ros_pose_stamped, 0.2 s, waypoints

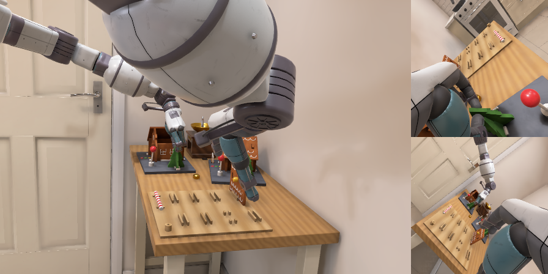R 635 -260 259, 33 34 -88, -12 94 32, 119, tips 21 -14 152, 30 130 154, 6 130 155. L 698 519 77, 21 -8 -97, -6 99 -9, 0, tips 24 -43 133, 28 -69 135, 9 -55 79. Base. Camera 371 -930 480, 28 93 -22, 96 -27 6
right_pose: {position: {x: 0.6345, y: -0.2604, z: 0.2595}, orientation: {x: -0.029, y: 0.969, z: 0.171, w: 0.174}}
right_gripper: {position: 0.1190}
right_thumb: {thumb_x: 0.0213, thumb_y: -0.0136, thumb_z: 0.1519}
right_index: {index_x: 0.0299, index_y: 0.1296, index_z: 0.1536}
right_middle: {middle_x: 0.0058, middle_y: 0.1303, middle_z: 0.1545}
left_pose: {position: {x: 0.6983, y: 0.5186, z: 0.0771}, orientation: {x: -0.035, y: 0.993, z: -0.043, w: 0.106}}
left_gripper: {position: 0.0000}
left_thumb: {thumb_x: 0.0237, thumb_y: -0.0434, thumb_z: 0.1328}
left_index: {index_x: 0.0278, index_y: -0.0687, index_z: 0.1347}
left_middle: {middle_x: 0.0090, middle_y: -0.0546, middle_z: 0.0793}
base: {forward: 0.0000, left: 0.0000, turn_left: 0.000}

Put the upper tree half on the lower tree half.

right_pose: {position: {x: 0.6349, y: -0.2603, z: 0.2595}, orientation: {x: -0.029, y: 0.969, z: 0.170, w: 0.174}}
right_thumb: {thumb_x: 0.0212, thumb_y: -0.0135, thumb_z: 0.1519}
right_index: {index_x: 0.0300, index_y: 0.1295, index_z: 0.1536}
right_middle: {middle_x: 0.0057, middle_y: 0.1302, middle_z: 0.1545}
left_pose: {position: {x: 0.6985, y: 0.5187, z: 0.0761}, orientation: {x: -0.035, y: 0.993, z: -0.043, w: 0.106}}
left_thumb: {thumb_x: 0.0237, thumb_y: -0.0409, thumb_z: 0.1328}
left_index: {index_x: 0.0267, index_y: -0.0712, index_z: 0.1348}
left_middle: {middle_x: 0.0090, middle_y: -0.0543, middle_z: 0.0793}
